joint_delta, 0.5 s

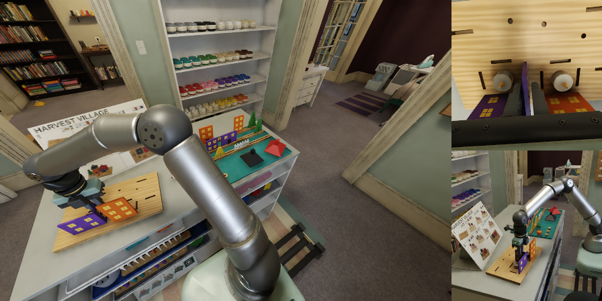R joints -16 36 41 88 -25 65 67, 450 385 80, 0 0 -100, -9 -100 0, 15. Torso joints 483. Base. Head -29 44. Camera 4 110 599, 63 -36 -69, -49 -87 0

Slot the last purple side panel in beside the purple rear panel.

R532449519457539585487511 B500500500
